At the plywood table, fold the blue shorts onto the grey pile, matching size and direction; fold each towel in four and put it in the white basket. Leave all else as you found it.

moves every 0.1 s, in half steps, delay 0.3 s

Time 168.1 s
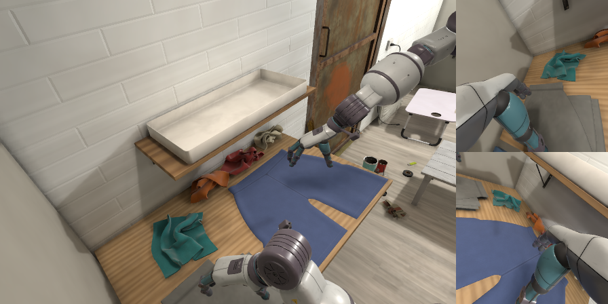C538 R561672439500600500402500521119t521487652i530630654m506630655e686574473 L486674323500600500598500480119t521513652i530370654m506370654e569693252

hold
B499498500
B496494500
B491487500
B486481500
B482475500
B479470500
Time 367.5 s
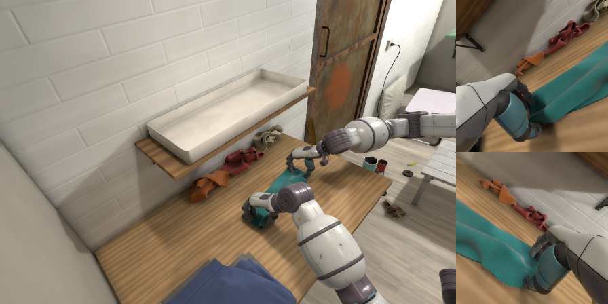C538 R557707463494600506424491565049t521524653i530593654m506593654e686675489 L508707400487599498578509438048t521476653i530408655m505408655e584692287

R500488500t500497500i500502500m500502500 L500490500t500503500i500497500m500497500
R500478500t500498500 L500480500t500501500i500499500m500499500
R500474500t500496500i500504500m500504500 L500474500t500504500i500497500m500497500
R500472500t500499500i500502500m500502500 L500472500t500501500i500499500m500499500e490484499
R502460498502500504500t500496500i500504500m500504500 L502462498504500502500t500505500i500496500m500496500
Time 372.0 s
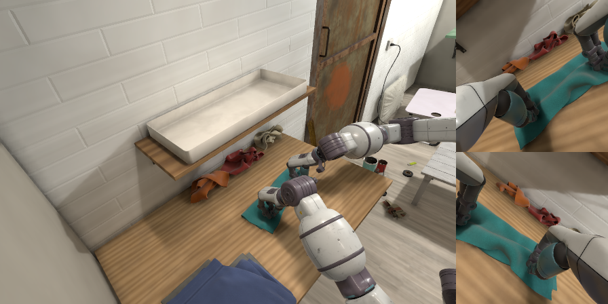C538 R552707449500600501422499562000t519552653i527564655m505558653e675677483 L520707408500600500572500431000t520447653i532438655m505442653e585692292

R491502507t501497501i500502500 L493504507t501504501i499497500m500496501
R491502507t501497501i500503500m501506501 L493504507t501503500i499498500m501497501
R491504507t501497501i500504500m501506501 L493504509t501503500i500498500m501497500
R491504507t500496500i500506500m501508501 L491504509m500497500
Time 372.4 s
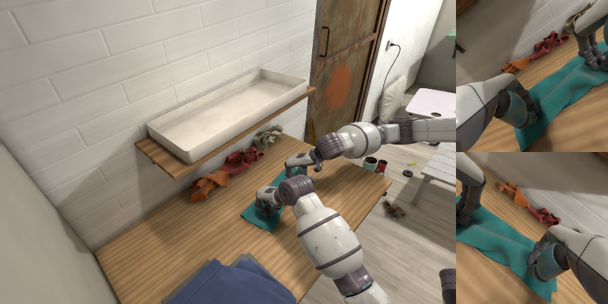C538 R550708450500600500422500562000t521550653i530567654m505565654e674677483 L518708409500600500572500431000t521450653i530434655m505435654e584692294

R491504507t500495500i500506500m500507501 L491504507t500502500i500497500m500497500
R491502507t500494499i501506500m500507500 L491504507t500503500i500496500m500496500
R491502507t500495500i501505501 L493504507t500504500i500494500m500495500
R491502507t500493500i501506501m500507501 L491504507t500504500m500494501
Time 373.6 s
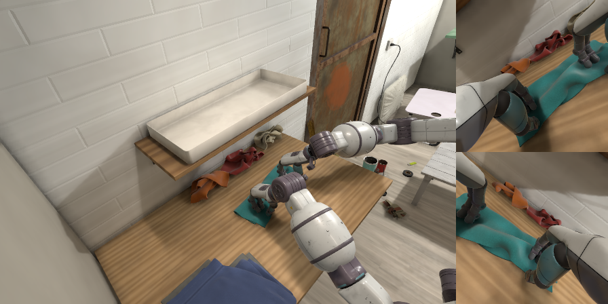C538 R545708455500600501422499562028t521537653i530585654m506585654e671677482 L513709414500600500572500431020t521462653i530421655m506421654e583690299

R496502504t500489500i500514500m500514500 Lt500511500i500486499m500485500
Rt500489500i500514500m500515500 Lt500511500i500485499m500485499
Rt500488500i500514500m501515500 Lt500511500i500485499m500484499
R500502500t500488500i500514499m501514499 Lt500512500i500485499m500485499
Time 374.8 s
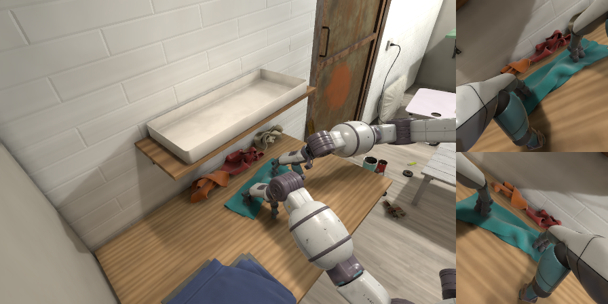C538 R544708456500600501422499562101t521502653i530623653m506625653e670676482 L512709415500600500572501431100t521496653i530376652m506376652e583689301

R507502491i500495501m500494501 L507502493i500510502m500507502
R518502480m500494501 L518504480i500508501m500508501
R527502473i500498500m500494500 L525504470i500506501m500507501
R529502471m500495500 L529502471m500506501
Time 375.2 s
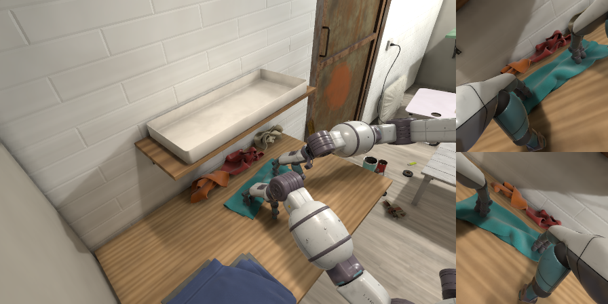C538 R544708456499600501422499562095t521501653i530614655m506620654e670676482 L512709415500600501572501431098t521498653i530381654m506377654e583689301

R527502471m500496500 L527504471m500505500
R527502471i500501500 L527504473m500504500
R527504473 L527504471
R527502471 L529504471i500501500m500503500
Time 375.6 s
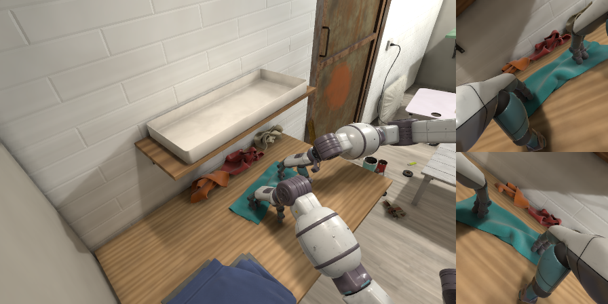C538 R549708450499600501422499562091t521501653i530612655m506615654e673678482 L517709410499600501572501431092t521498653i530388655m506384655e585692295

R527502471i500501500 L527504471i500499500
R527504471 L527504471m500502500
R525504472 L527504471
R525502472 L527504471m500501500
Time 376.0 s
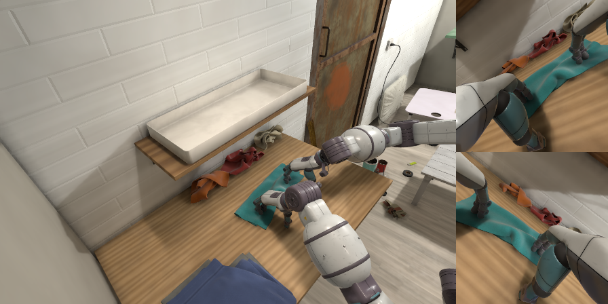C538 R555708444499600501422499562092t521501653i530613655m506614654e675680482 L523709403499600501572502431090t522498653i530388655m506387655e588696287

R527502471 L527504471
R527502471i500500499m501499500 L527504471m500500499
R518504478 L520504480
L509504491
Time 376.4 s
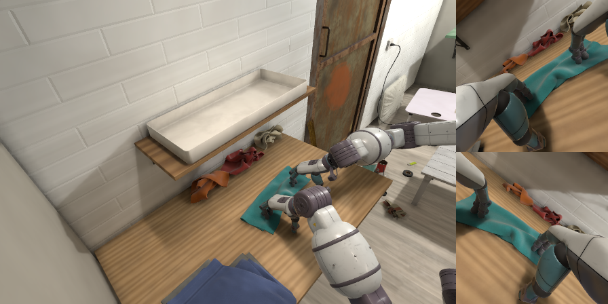C538 R560708439499600501422498562092t521501653i530614655m506614654e677682481 L528709398499600501572502431091t522498653i530386655m506387655e590697282

R500502498 L502504498m500500501
R500502502
Rt500501500i500499501 Lm500502501
R498490500498496498500i500498501m500499501 L498490498t500499500m500501500
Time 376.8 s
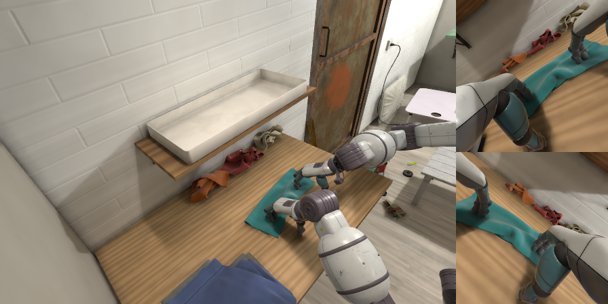C538 R563708435499600501422499562092t521501653i530614654m506613654e678683481 L531709395499600501572501431092t522498653i530386655m506386654e591699278

R496474500498490498500t501500500i500497501m499498501 L496474496500500500500t500494500i500504500m500503500
R494462501498486498500t500501500i500499500m499499500 L494460495t500498500i500501500m500502500
R494460501498486500500t500505500i500497500m500499499e495474514 L494454495502500502500t500498500i500501500
R490466499498482500500t500501500i500499500 L486458495502500504500t500491500i500506500m500504500
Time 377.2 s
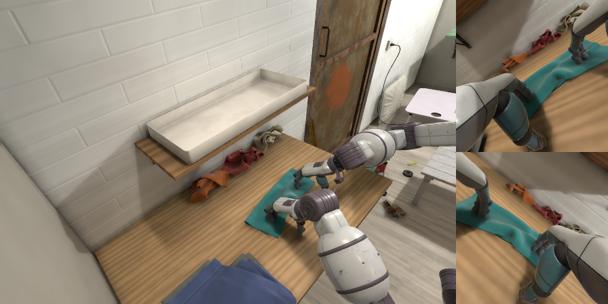C538 R563707435500600501421500561090t521502653i530613655m506613655e677683481 L531708394499600501572501431091t522498653i530386655m506387654e591699278

R484478498498474500500t500503500i500498500m500498500 L475470491499502506500t500499500i500501500m500502500
R482490498498468500500t500499500i500501500m500500501 L467480489499502508500t499500500m500501500
R480490500500466500500i500500499m500499500 L465482488501502510500t500501500i500500499m500501500
R480490500500466502500t500501500i500499500 L467480489501502510500i500501500
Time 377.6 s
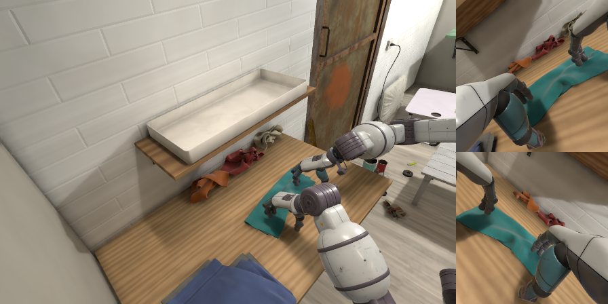C538 R561700435501600500414501550086t521505653i530611655m506612654e676678483 L529699393497600502572504431080t522491653i530391655m506390654e589695278

R480488498498468502500t500505500i500497500m500498499 L467480489501502510500t500491500i500505500m500503500
R480490498498468500500t500501500i500499500m500499500 L467480487499502508500t500499500i500503500m500502500
R480490498498468500500t500502500i500497500m500499500 L467482487499502508500t500497500i500503500
R480490498498468502500t500499500i501500500 L467482489501502510500t500492500i500507500m500505500
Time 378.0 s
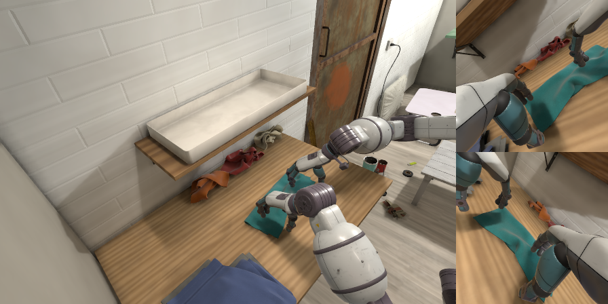C538 R557698434501600500404501528085t522505653i530610654m506610654e677675486 L522695391490600502571508430080t521492653i530391654m506392655e586693276

R480490500500468502500i500499500 L469482489501502510500t500499500i500502500m500502500
R480488500500468502500t500501500m500499500 L469478489501502510500t500499500i500502500
R480490498498466500500t499500500e489480507 L467478487501500510500t500503500m500501500
R480496498498468500500t500501500i500499500 L467486487501500508500
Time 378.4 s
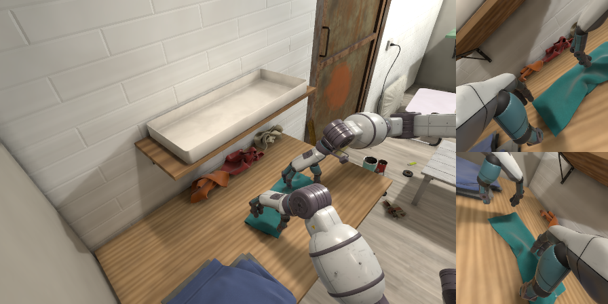C538 R553695434501600500400501505081t522507653i530608654m506609654e676672487 L514692388484599502569513429067t521484654i530398655m506395655e585690275

R482504496500470500500t500500499 L467492487501502506500i500501500m500501500
R483508494500470502500t500502500i500498500m500499500 L469494487501504506500t500499500
R483508494498470502500t500501500i500500501 L471492487501502508500t500495500i500503500m500501500
R483510494498470500500i500501500 L471492487501502508500t500499500i500501500m500502500
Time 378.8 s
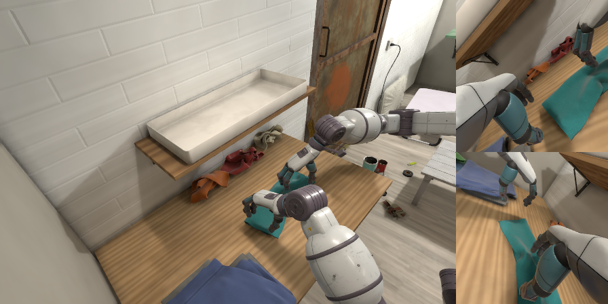C538 R549694433501600500402501481080t521507653i530607654m506609654e673669488 L508688386478598503568517428069t521486654i530398655m506397655e583688273

R483510494498470500500t500501500i500501500m500499500 L471494487501502506500t500497500i500503500
R483510494500468500500i500499500 L471496487501502506500t500501500i500499500m500502500
R481508494500468500500i500499500 L471494487503502508500i500501500m500501500
R481508494500470500500m500499500 L471492487503502508500i500499500m500501500
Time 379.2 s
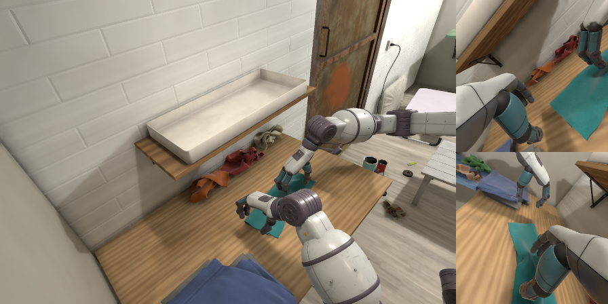C538 R545696432501600499408500460079t521509653i530607655m506608654e670668486 L501686383473596504565521427065t521484654i530400655m506398655e582686271

R483508494500470500500 L469494487501502506500i500501500
R483510494500470500500 L469494489501504506500t500498500
R483510494498470500500t500501500 L471494489501504506500t500500499
R483510494500470500500i500499500m500499500 L471494487501502506500t500499500i500501500m500501500
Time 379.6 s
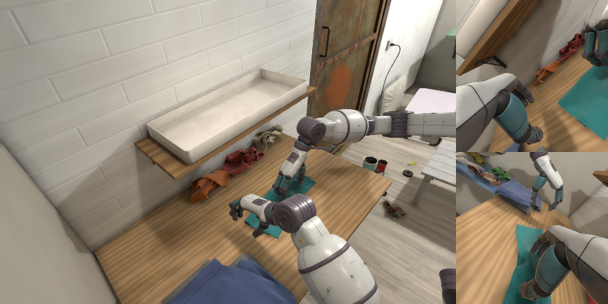C538 R542698431501600500420500440077t521509653i530606655m506607654e665668484 L495685380469595506563525426064t521484654i530400655m506399655e582685269

R483508494500470500500 L471494487503502508500t500493499i500505499m500503499
R486506497500478500500 L479494490t500499500i500501500m500502500
hold
hold
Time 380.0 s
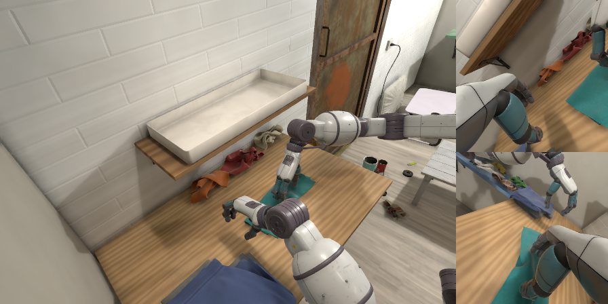C538 R538700429501600500435500424076t521510653i530606655m506606654e659668480 L488684378465593507560528425063t521483653i530401655m506400655e581684267

hold
R496508502500502500500
R490516501500504500500
R488522501502504500500
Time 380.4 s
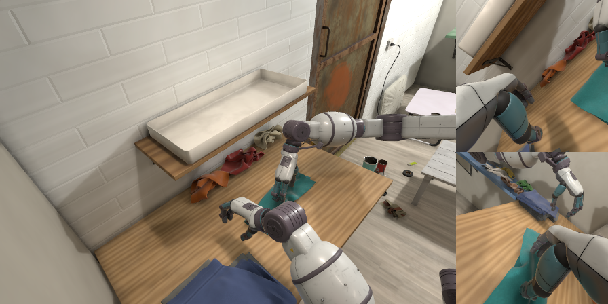C538 R537700429501600499441500420075t521510653i530606655m506606654e655668478 L486683377463593508559530425060t521482653i530402655m506401655e582684266

R488520501502504502500
R488518499 L500500500
R490518499500504500500
R494512499500502500500
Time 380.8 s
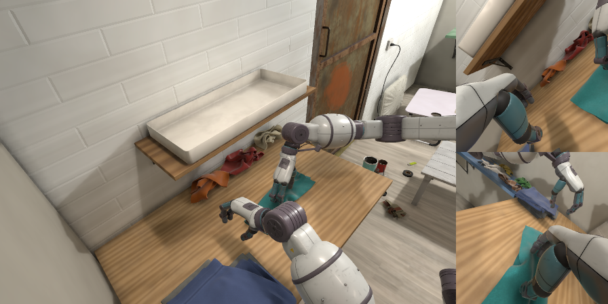C538 R535703429501600500439500421075t521510653i530606655m506606654e655668477 L486683377463593508559530425060t521482653i530402655m506401655e582684266

R498506502
hold
hold
R500500500
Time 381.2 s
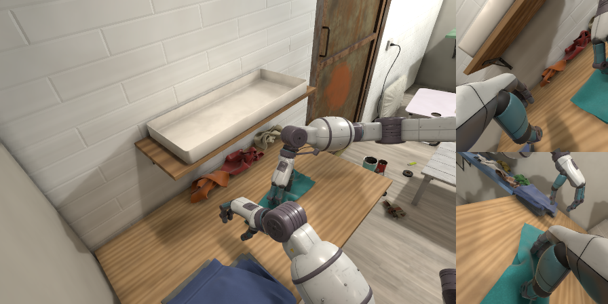C538 R533706429500600500437500422075t521510653i530606655m506606654e654670476 L486683377463593508559530425060t521482653i530402655m506401655e582684266

R500504500
R500506500
R500508500
R500508500
R500508500
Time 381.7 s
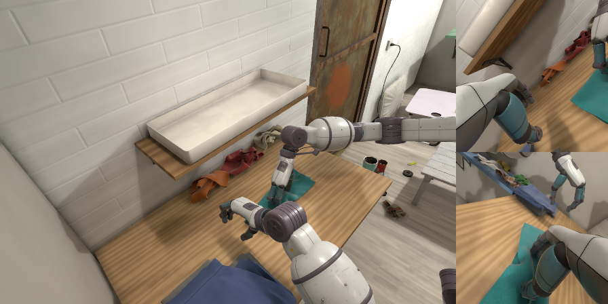C538 R533707430500600500437500422075t521510653i530606655m506606654e654670476 L486683377463593508559530425060t521482653i530402655m506401655e582684266

R500508500
R500508500
R500508500
R500508500
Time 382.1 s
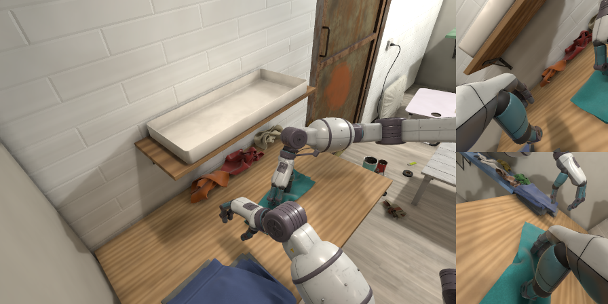C538 R533708430500600500437500422075t521510653i530606655m506606654e654670476 L486683377463593508559530425060t521482653i530402655m506401655e582684266

R500508500t500501500
R500510500
hold
Ri500501500m499501501
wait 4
Ri501500500m500499500
R500512500t500509500i500495500m500497500
Rt501516499i500490499m500495499
R500510500t501521498i500487499m500493499
Rt502525497i500483499m500490499
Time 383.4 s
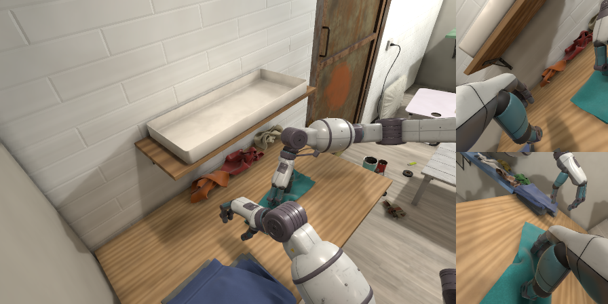C538 R533708429499600500437499422075t521510653i530606655m505606655e655671476 L487683377463593508559530425060t521482653i530402655m506401655e582684266

R500510502t501516498i500488499m500491499
Rt500507499i500493499m500495500
R502510502t499494501i500501500m500500501
Rt499484502i500508501m500505501
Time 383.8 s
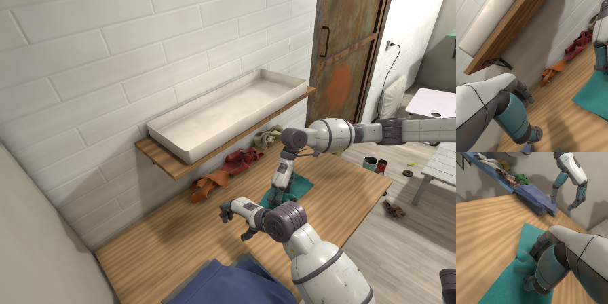C538 R533708429499600500437499422047t522529652i530594654m506598653e654671475 L487683377463593508559530425060t521482653i530402655m506401655e582684266

Rt499482502i500509501m500505501
Rt499483502i500509501m500506501
Rt500487501i500508501
Rt500490501m500504502
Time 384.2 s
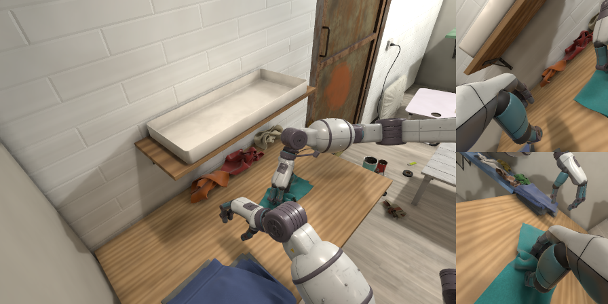C538 R533709429499600499437499422041t522531651i530591653m506594653e655671476 L487683377463593508559530425060t521482653i530402655m506401655e582684266

Ri501505501
R500512500t500501500i500501500m500501500
Rt501510500i500495500m500498500
Rt501521498i500489499m500495499
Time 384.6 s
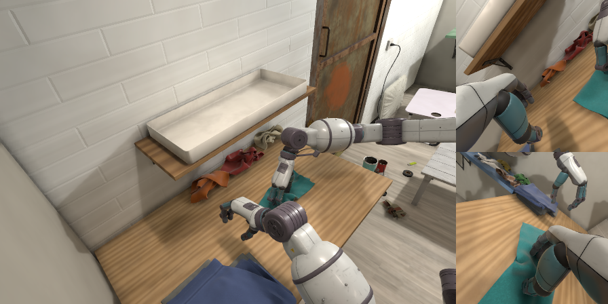C538 R533708429499600500437499422063t521516653i530599654m506599654e655671476 L487683377463593508559530425060t521482653i530402655m506401655e582684266

Rt502531495i500482498m500491499
Rt503533492i500479496m500488498
Rt502521495m500490499
Rt501505500i500492499m500493500
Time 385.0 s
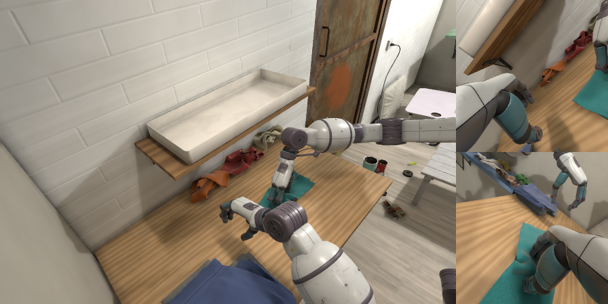C538 R533708429499600500437499422049t521526653i530594654m506596654e655671476 L487683377463593508559530425060t521482653i530402655m506401655e582684266

Rt499495503i500498501m500497501
R500510502t499494502i500499501m500499501
Rt499489503i500503501m500502501
Rt499485503i500508501m500504501
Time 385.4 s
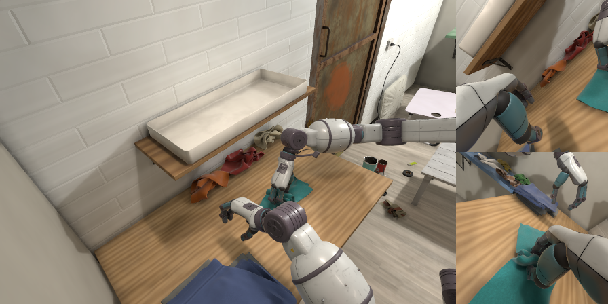C538 R533709429499600499437499422015t523547649i530580652m506585653e655671475 L486683377463593508559530425060t521482653i530402655m506401655e582684266

Rt499484503i500509502m500505502
Rt499486502i500510502
Rt499488502i500509502m500504502
Rt500490501i500508501m500504501
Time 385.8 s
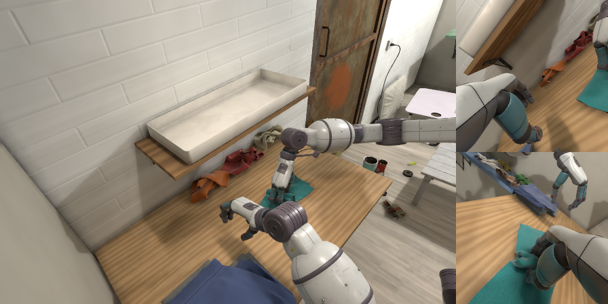C538 R533709429499600499437499422027t522536652i530582653m506586653e654671475 L487683377463593508559530425060t521482653i530402655m506401655e582684266

Rt500492501i500507501m500504501
Rm500504501
R500512502i501505501
Rt500501500i500501500m500501500
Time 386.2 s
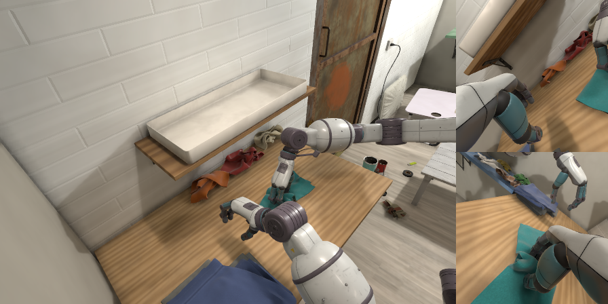C538 R533708429499600500437499422043t521526653i530589655m506589654e654671475 L487683377463593508559530425060t521482653i530402655m506401655e582684266

Rt501511498i500494499m500497499
Rt502520496i500488497m500494498
Rt503528493i500483496m500491498
R502510500t503528491i500482495m500490497
Rt502519494i500486497m500492499
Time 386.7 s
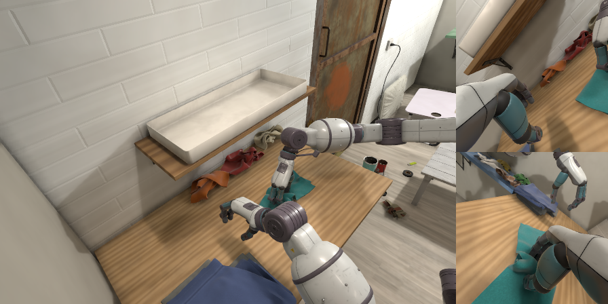C538 R533708429499600500437499422040t521528653i530588654m506589654e654671475 L487683377463593508559530425060t521482653i530402655m506401655e582684266

R502510502t501514496i500487497m500493499
R500510502500500500500t501512496i500489497
Rt500509498i499490498
R502512502t500504500i499493499m500496500
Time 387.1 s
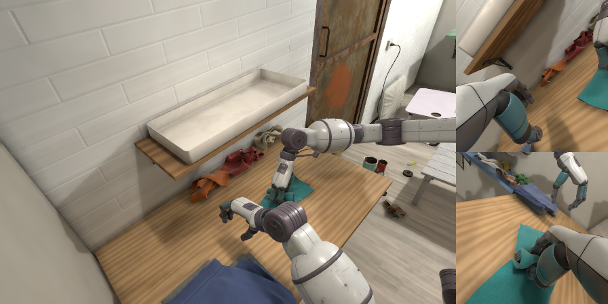C538 R533709429499600500437499422009t523548649i530577652m506580652e654671475 L486683377463593508559530425060t521482653i530402655m506401655e582684266

Rt499503500i500494499
Rt499502500
Rt500506498i500492498m500495499
hold
Rt501515495i500487496m501493498
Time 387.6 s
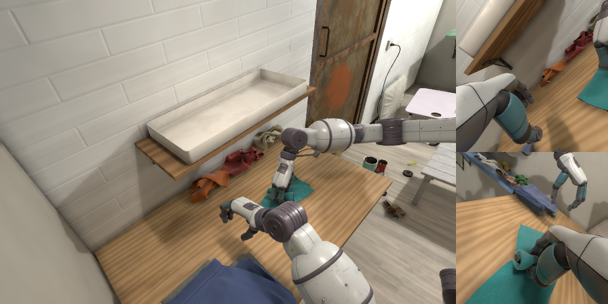C538 R533709429499600499438499422009t523547650i530576653m506578653e655671475 L487683377463593508559530425060t521482653i530402655m506401655e582684266

R500512502t502521492i500482494m501491497
Rt502522492m501490497
R502512502t502522491i499482493
Rt502523491i499481493m500490497
R502512502
Rm500490496
Rt502524490i499480493
Rm501489496
Ri500479492
hold
Rt502525490
hold
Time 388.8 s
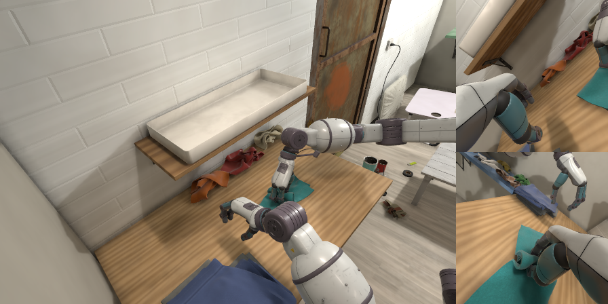C538 R533708429499600499438499422006t523549650i529575654m506575654e655671475 L487683377463593508559530425060t521482653i530402655m506401655e582684266

R502512502i499479492
Rm500489495
Rt502525489
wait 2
R504500498
R509486495500502498500
R511476493i499478492
R511468493
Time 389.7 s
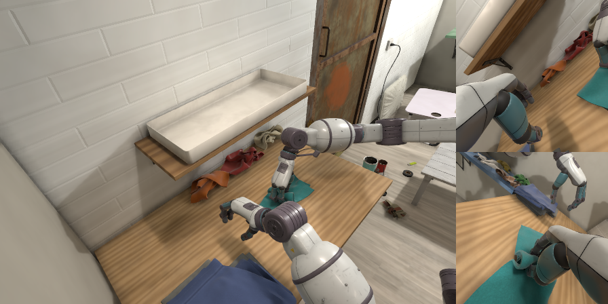C538 R533708429499600499437499422006t523549651i530575654m506575654e655671476 L487683377463593508559530425060t521482653i530402655m506401655e582684266

R511464493t502526489m500489496
R511464493500502498500
R511464491i499478491m500489495
R511464491t502527488m501489495
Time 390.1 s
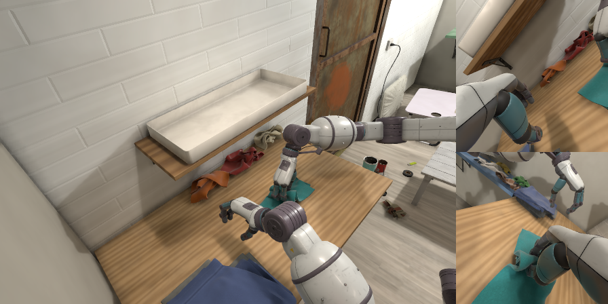C538 R535703428500600499437499422006t523548651i530574655m506574654e656670477 L486683377463593508559530425060t521482653i530402655m506401655e582684266

R513462493500502500500
R513460493m501489495
R515460495500504500500
R515460495498504500500i498478491
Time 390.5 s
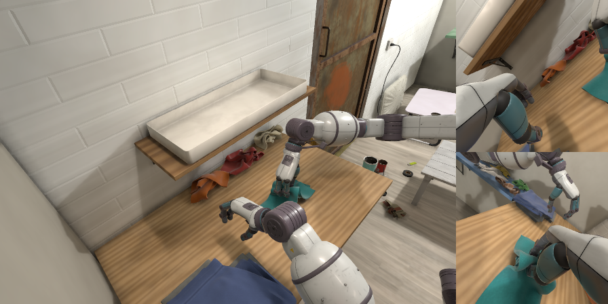C538 R537696426500600500436500423005t523548651i531574655m506574654e656668478 L486683377463593508559530425060t521482653i530402655m506401655e582684266

R515460495498504502500
R513458495498504502500e508482515
R515456495498504502500 Le496494496
R515456495498504502500
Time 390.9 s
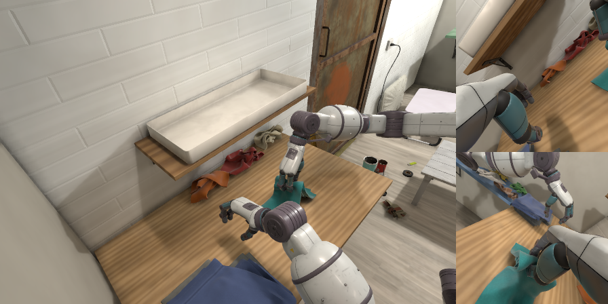C538 R540687425500600499434499425005t523548651i530574655m506574654e657665481 L486683377463593508559530425060t521482653i530402655m506401655e582684266

R515456493496504502500
R513456495496504502500
R515458495498504502500
R515460495498506502500
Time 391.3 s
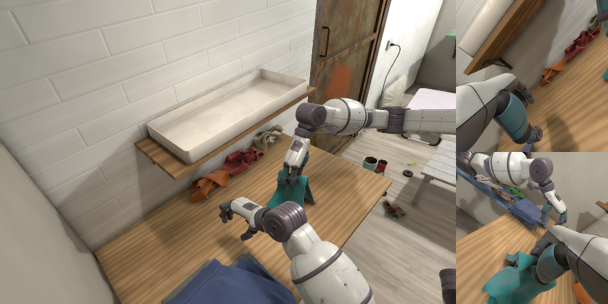C538 R543678424498600498432497427005t522548651i529574655m506574654e659662483 L486683377463593508559530425060t521482653i530402655m506401655e581683266

R512460497
R510460499496504502500
R508460499496504504500
R508462499496504504500
